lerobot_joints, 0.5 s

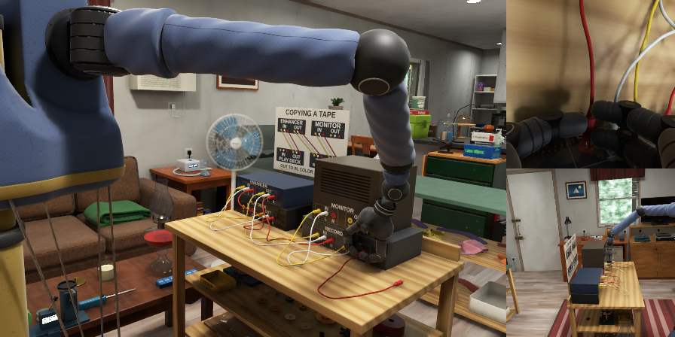R joints 87 67 -119 83 -43 23 30, 736 -572 836, 11 41 -91, 14 90 42, 3, tips 0 -15 159, 15 10 160, -15 11 161. Torso joints 818. Base. Camera -413 -1041 1319, 77 61 -18, 62 -78 3
{"j1.pos": 86.9, "j2.pos": 66.7, "j3.pos": -119.3, "j4.pos": 82.7, "j5.pos": -43.5, "j6.pos": 23.1, "j7.pos": 29.6, "grip.pos": 2, "thumb_x.pos": 0.0, "thumb_y.pos": -14.8, "thumb_z.pos": 159.0, "index_x.pos": 15.2, "index_y.pos": 9.7, "index_z.pos": 160.2, "middle_x.pos": -15.2, "middle_y.pos": 11.0, "middle_z.pos": 160.7, "t1.pos": 817.7, "forward.pos": 0.0, "left.pos": 0.0, "turn_left.pos": 0.0}

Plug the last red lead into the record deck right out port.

{"j1.pos": 86.3, "j2.pos": 67.3, "j3.pos": -118.5, "j4.pos": 83.2, "j5.pos": -41.6, "j6.pos": 21.4, "j7.pos": 30.3, "grip.pos": 0, "thumb_x.pos": 0.0, "thumb_y.pos": -6.6, "thumb_z.pos": 154.5, "index_x.pos": 15.2, "index_y.pos": 4.4, "index_z.pos": 157.0, "middle_x.pos": -15.2, "middle_y.pos": 3.5, "middle_z.pos": 157.2, "t1.pos": 817.7, "forward.pos": 0.0, "left.pos": 0.0, "turn_left.pos": 0.0}
